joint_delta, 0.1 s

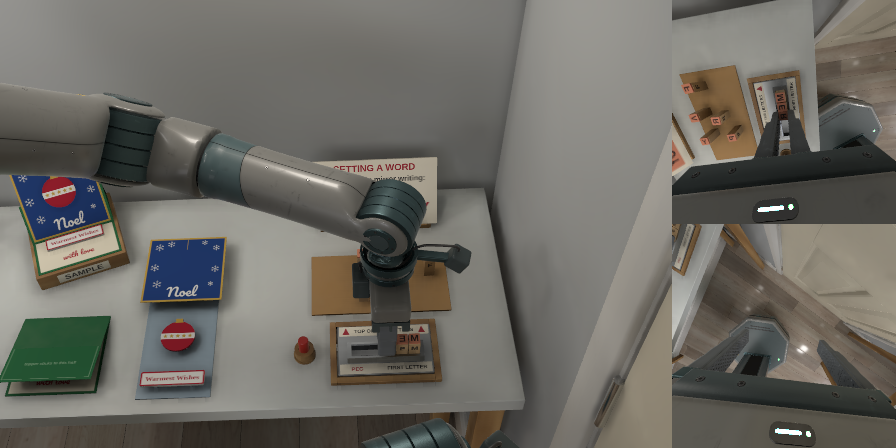R joints 44 41 -64 134 -120 107 -99, 404 -179 228, 0 0 -100, 0 -100 0, 128. L joints 41 26 -62 85 47 -87 22, 584 164 50, 0 0 -100, -45 -90 0, 15. Torso joints 907. Base. Camera 272 -355 1007, 28 59 -76, 89 -46 -3

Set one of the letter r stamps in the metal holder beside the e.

L501498500494500503497494 B500500500
